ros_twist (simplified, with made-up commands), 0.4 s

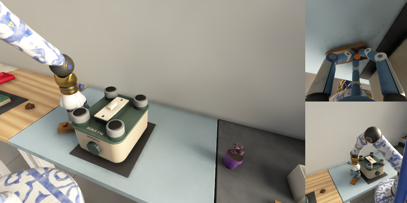R 411 236 36, 0 -1 -100, 0 -100 1, 13, tips 0 -12 145, 15 7 146, -14 7 146. Base. Camera 133 -267 495, 72 39 -57, 51 -86 5

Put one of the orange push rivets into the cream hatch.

twist: {linear: {x: 0.000, y: -0.002, z: 0.078}, angular: {x: 0.00, y: 0.00, z: -0.01}}
gripper: {position: 0.000}
thumb: {thumb_x: 0.000, thumb_y: 0.000, thumb_z: 0.000}
index: {index_x: 0.000, index_y: 0.000, index_z: 0.000}
middle: {middle_x: 0.000, middle_y: 0.000, middle_z: 0.000}
cmd_vel: {linear: {x: 0.000, y: 0.000}, angular: {z: 0.000}}
